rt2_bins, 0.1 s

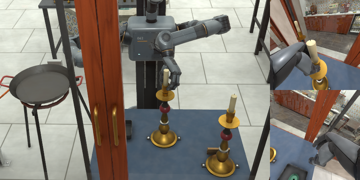R 653 -226 266, 4 25 -97, 100 -9 1, 40, tips 17 18 124, 26 75 125, 6 75 125, -13 41 67. L 629 54 354, 34 -33 -88, -69 -72 1, 27, tips 17 -26 123, 26 -70 124, 6 -70 124, -13 -40 62. Base. Camera 1890 -47 1314, -79 -3 -61, -1 100 -3

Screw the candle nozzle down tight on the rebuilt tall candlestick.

0 128 128 128 128 128 128 148 128 128 128 128 128 128 128 128 128 128 128 128 128 128 128 128 128 87 221 128 128 128 128 128 128 128 128 128 128 128 127 128 128 128
